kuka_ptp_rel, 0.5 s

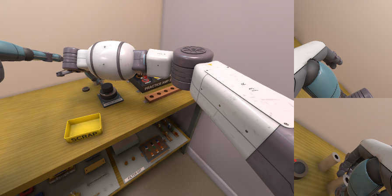R joints 126 8 -92 74 37 -84 70, 957 92 52, 21 -29 -93, 97 -6 24, 22, tips 21 35 153, 33 77 154, 9 78 154. L joints 92 49 -34 144 15 -106 133, 690 210 298, 85 -40 -34, -44 -90 -5, 119, tips 21 13 152, 30 -130 154, 6 -130 154. Torso joints 273. Base. Head -14 38. Camera 263 -22 415, 77 -20 -61, -25 -97 0

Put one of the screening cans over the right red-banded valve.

R: PTP_REL {A1 1.98, A2 -0.05, A3 1.37, A4 -0.23, A5 1.62, A6 -2.38, A7 -0.98}
R: GRIP(6.5)
R: SET_thumb({thumb_x 0.6, thumb_y 2.8, thumb_z -1.6})
R: SET_index({index_x -0.8, index_y -2.1, index_z -1.7})
R: SET_middle({middle_x 0.0, middle_y -0.9, middle_z -0.7})
L: PTP_REL {A1 -0.32, A2 0.10, A3 -0.09, A4 0.07, A5 -0.19, A6 0.16, A7 0.12}
SET_torso({t1 2.0})
